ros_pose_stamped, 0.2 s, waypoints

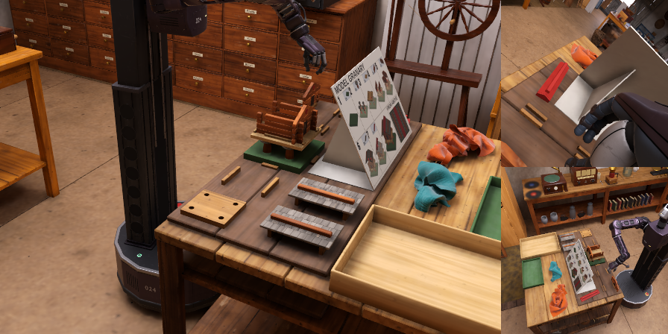R 507 37 183, 0 0 -100, 98 -18 0, 25, tips 12 21 105, 20 58 105, 5 58 105, -8 34 56, -18 33 50. Base. Camera 834 -1676 778, -26 83 -49, 95 31 3
pose: {position: {x: 0.5069, y: 0.0372, z: 0.1828}, orientation: {x: -0.769, y: -0.639, z: -0.001, w: 0.002}}
gripper: {position: 0.0247}
thumb: {thumb_x: 0.0122, thumb_y: 0.0206, thumb_z: 0.1046}
index: {index_x: 0.0202, index_y: 0.0577, index_z: 0.1054}
middle: {middle_x: 0.0053, middle_y: 0.0581, middle_z: 0.1052}
ring: {ring_x: -0.0080, ring_y: 0.0341, ring_z: 0.0556}
little: {little_x: -0.0182, little_y: 0.0330, little_z: 0.0497}
base: {forward: 0.0000, left: 0.0000, turn_left: 0.000}

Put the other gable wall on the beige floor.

pose: {position: {x: 0.4973, y: 0.1015, z: 0.1496}, orientation: {x: -0.767, y: -0.642, z: -0.001, w: 0.002}}
gripper: {position: 0.0244}
thumb: {thumb_x: 0.0123, thumb_y: 0.0204, thumb_z: 0.1046}
index: {index_x: 0.0201, index_y: 0.0578, index_z: 0.1054}
middle: {middle_x: 0.0052, middle_y: 0.0582, middle_z: 0.1055}
ring: {ring_x: -0.0080, ring_y: 0.0341, ring_z: 0.0558}
little: {little_x: -0.0179, little_y: 0.0329, little_z: 0.0495}
base: {forward: 0.0000, left: -0.0003, turn_left: 0.000}
